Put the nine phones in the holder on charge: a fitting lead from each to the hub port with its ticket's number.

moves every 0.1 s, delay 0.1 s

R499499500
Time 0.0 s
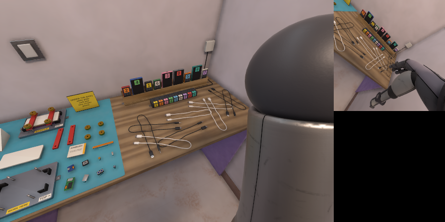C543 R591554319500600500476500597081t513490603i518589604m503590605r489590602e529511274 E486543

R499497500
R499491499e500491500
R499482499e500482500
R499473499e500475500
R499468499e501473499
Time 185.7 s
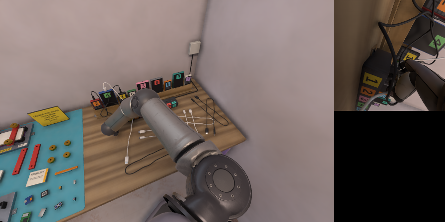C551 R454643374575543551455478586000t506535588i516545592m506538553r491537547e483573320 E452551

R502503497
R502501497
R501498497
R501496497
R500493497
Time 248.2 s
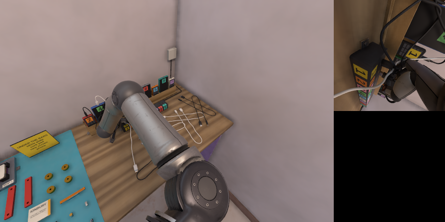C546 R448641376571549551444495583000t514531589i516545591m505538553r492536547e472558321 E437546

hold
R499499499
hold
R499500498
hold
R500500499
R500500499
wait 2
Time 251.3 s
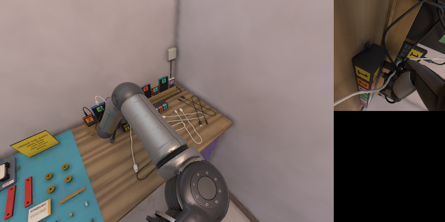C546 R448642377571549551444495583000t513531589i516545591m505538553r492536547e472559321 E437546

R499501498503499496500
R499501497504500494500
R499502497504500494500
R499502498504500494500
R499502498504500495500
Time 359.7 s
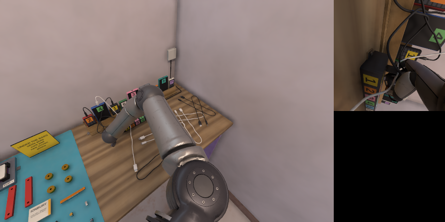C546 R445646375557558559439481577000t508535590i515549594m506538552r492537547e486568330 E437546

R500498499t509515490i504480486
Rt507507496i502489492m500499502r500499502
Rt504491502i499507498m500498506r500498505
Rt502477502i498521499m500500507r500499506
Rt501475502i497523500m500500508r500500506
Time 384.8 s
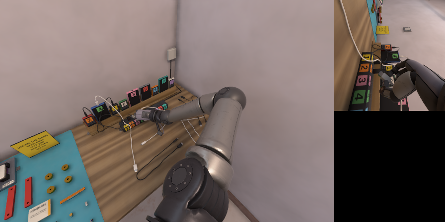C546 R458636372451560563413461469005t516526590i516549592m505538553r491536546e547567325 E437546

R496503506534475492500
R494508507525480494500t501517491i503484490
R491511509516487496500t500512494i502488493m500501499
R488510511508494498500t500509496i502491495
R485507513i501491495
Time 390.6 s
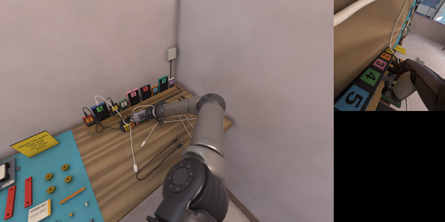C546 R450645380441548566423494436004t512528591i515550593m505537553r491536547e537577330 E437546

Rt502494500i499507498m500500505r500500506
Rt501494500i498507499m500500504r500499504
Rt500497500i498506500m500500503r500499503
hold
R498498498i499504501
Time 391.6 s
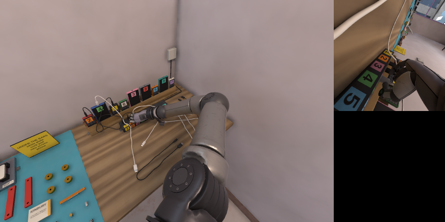C546 R453643376442548566423494436013t514522591i514559592m505536562r492534556e542573328 E437546

R519483478499504502500i501492500
R514482483498510505500i501494500e516480490
R510483488497515507500i500497500e512484492
R508484494497519508500t500501500
R506485498497521507500t500503500
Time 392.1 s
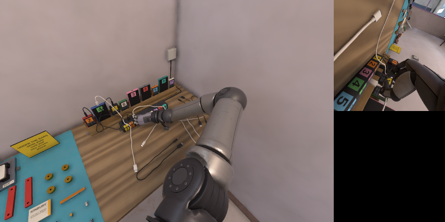C546 R460636369448546572416487447004t514526591i515549592m505536562r492534556e549565324 E437546

R506486502497522504500t500504499i500499499
R507487505497521500500t500501499i500498499
R509489509498518494500t501503498i501495497m500500498r500500498
R512491512498515488500t500500499i500499499m500501500r500500499
R517494516497510482500t501504498i501497498m500500499r500500499
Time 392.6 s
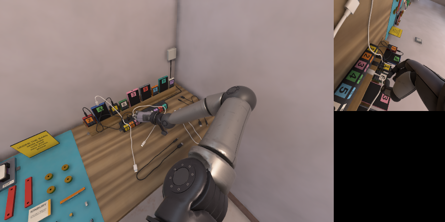C546 R465630371471548583404485475000t515530589i516546590m505536561r492534555e553562321 E437546

R523496521495505478500t500501501i500503501m500500501r500500501
R533500529491497478500
R542504535486491481500
R546508537483487488500i499501501
R546510535481486495500e507525501
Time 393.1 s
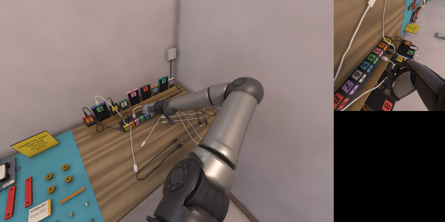C546 R479631383488564576404512475000t515531590i516548591m505537562r492534555e554556319 E437546

R541513531481486500500
R535513527482486503500
R526513523486489503500
R517512519491493502500
R509508511495497501500
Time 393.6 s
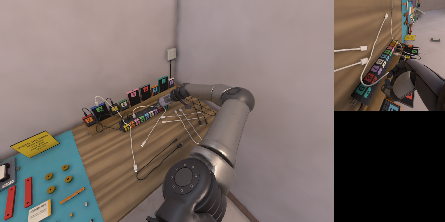C546 R495637395474581553411502455000t515531590i515549592m505536562r492534555e549568324 E437546

hold
hold
R500499499500500500500
hold
hold
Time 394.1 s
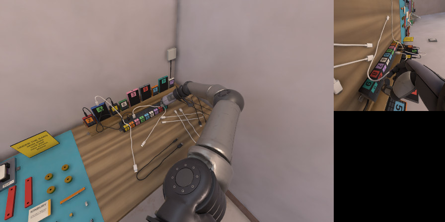C546 R496639398473582551412500453000t515531590i515549592m505536562r492534555e547569325 E437546

R501509500498498499500t500496500i500503500
R503519501497496498500t499490502i499509500
R503526501
R501528502t499494500
R499525502t500498499
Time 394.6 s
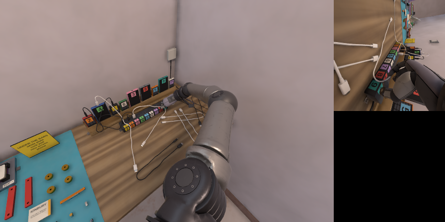C546 R497646398472584547414500450012t514522592i514556592m505537562r492534555e542574328 E437546

R497520502
R497514502
R497510501
hold
R499502499
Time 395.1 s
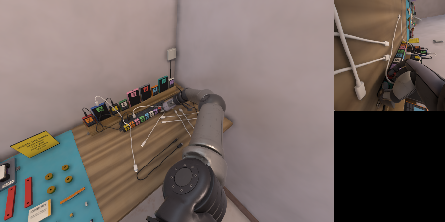C546 R496654399472584547414500450013t514521591i514557592m505537562r492534555e537578330 E437546

hold
Rt500504500i500495500
Rt500505500
Ri501495500
Ri501494500
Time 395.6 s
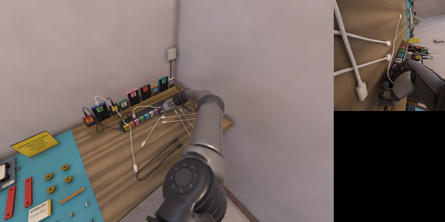C546 R496654399472584547414500450007t514525591i515553592m505537562r492534555e536578330 E437546

Ri501495500
Rt500502500i500494500
Rt500502500i500494500
Rt500503499i500495499
Rt500504500i501494499
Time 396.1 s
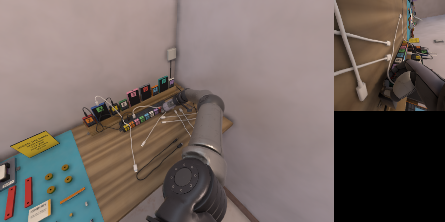C546 R496654399472584547414500450000t514528591i516544592m505536562r492534555e537578330 E437546

Rt500504500i501495499
R500497499t500504500i501496499
R500491497t500505500
R501485495t500505499
R501486495t501503499i500499499
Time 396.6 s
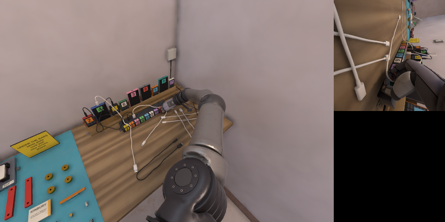C546 R497652399472584547414500450000t514532591i517541592m505536562r492534555e539576329 E437546

R500491496t501503498i500496497
Rt501506496i501493495m500500498r500500498
Rt502509495i502491494m500500497
Rr500500497
Rm500500497
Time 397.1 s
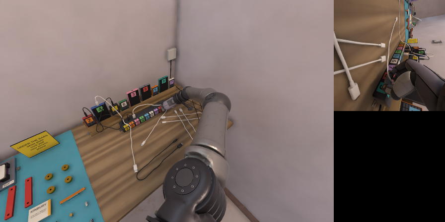C546 R497650398472584547414500450000t514533590i516540591m505537560r492534553e540575328 E437546

R500499499r500500498
R500499498m500500497r500500498
R504497493499498499500r500500498
R510494486498496498500m500500497r500500498
R517492477497493498500r500501498
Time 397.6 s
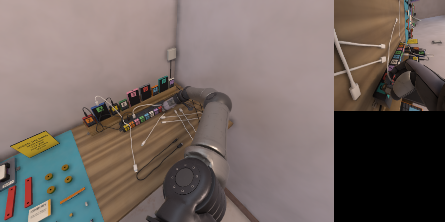C546 R498649396472584546415500448000t514533590i516540591m506537556r492534550e542574328 E437546

R522492470496491498500m500500498r500501498
R524495464496488497500m500501498r500501498
R523497460495487496500
R520499457495486496500r500501499e516484489
R515501454495486496500r500501499
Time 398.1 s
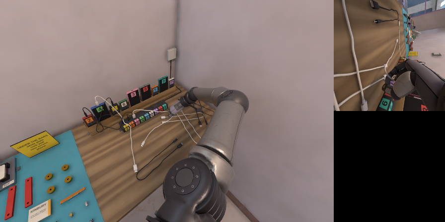C546 R507648383470588537423501436000t514533590i516540591m506538553r491535548e550569324 E437546

R508503452495485495500r500501499
R500504452495486495500
R491505455495486494500
R483507458494488493500
R477508465495489494500
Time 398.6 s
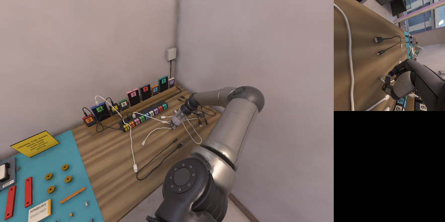C546 R508649362470592524439501421000t514533590i516540591m506538553r491536547e555562319 E437546

R475509471496491494500
R478507479497493496500
R483506486498495497500
R490504492
R495502496499499499500
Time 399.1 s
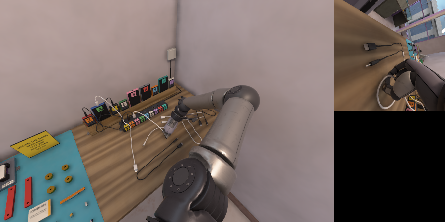C546 R499653351475595516449500414000t514533590i516540591m506538553r491536547e553563321 E437546

hold
hold
hold
hold
R492499496499497498500
R486499492498494497500
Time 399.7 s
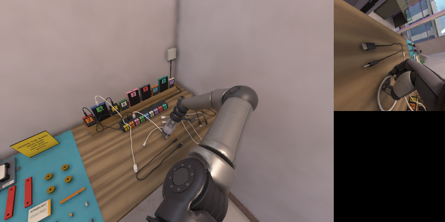C546 R499653351475596515449500414000t514533590i516540591m506538553r491536547e553563321 E437546

R481499489498493496500
R482499489498494495500t502508496i502492495
R487499493t501500502i500501502m500500502r500499502
R494499496499498498500t499482509i497520509m500499506r500499504
Rt498470510i496536510m500499505r500498508
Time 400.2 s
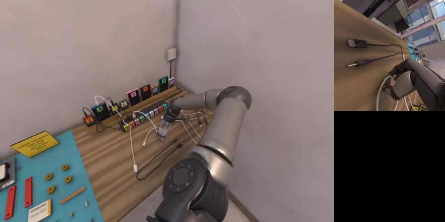C546 R493653347480597510456500410000t514532592i516542593m506538554r492535548e550565324 E437546

Rt499471507i497533507m500499507
Rt499482502
R499499499r500500502
R496495497500498499500
R494490495499495498500t499499500
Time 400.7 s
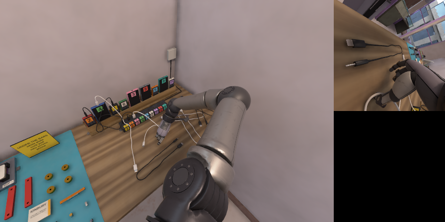C546 R493653347480597510457500410044t512501601i512578602m506536562r492534555e550565324 E437546

R491481493499491499500
R490474491500487499500t501500500e499495500
R491467490501482501500t501500500e499493500
R492466489501481501500
R494475493500486501500
